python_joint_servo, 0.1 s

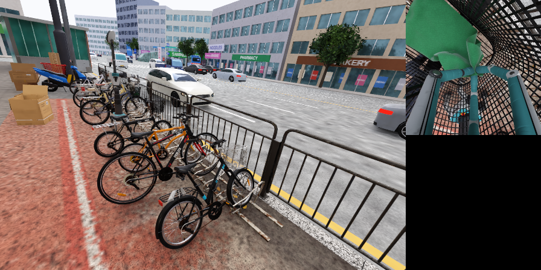R joints 77 64 -107 47 -76 71 -30, 496 -614 789, -12 1 -99, -97 -19 12, 3, tips 0 -3 199, 8 7 200, -8 6 200. Torso joints 397. Base. Camera -4277 900 1707, 70 -59 -39, -61 -79 9
arm.servo_j([1.344, 1.122, -1.860, 0.829, -1.329, 1.243, -0.522])
arm.gripper.move(0.003)
arm.move_thumb(0.000, -0.003, 0.199)
arm.move_index(0.008, 0.007, 0.200)
arm.move_middle(-0.008, 0.006, 0.200)
torso.move(0.397)
base.move(0.000, 0.000, 0.000)

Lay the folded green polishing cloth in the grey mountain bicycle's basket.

arm.servo_j([1.302, 1.091, -1.866, 0.788, -1.308, 1.255, -0.514])
arm.gripper.move(0.012)
arm.move_thumb(0.000, 0.013, 0.193)
arm.move_index(-0.010, -0.005, 0.191)
arm.move_middle(0.010, -0.006, 0.191)
